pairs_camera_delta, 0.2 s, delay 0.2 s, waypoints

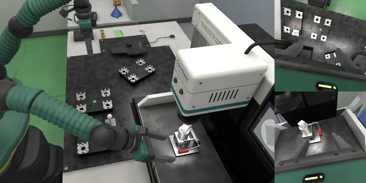R 106 202 752, 80 28 54, 22 69 -69, 78. L -220 -209 974, -1 70 71, -21 -69 69, 110. Base. Camera 1775, 1 -71 -71

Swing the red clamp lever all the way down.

R: position x=-41 y=-9 z=-23 rotation rx=+1.5 ry=+3.2 rz=-3.7 grip=+10 | L: position x=+1 y=+0 z=+0 rotation rx=+0.0 ry=+0.1 rz=-0.1 | base forward=+0 left=+0 turn_left=+0.0
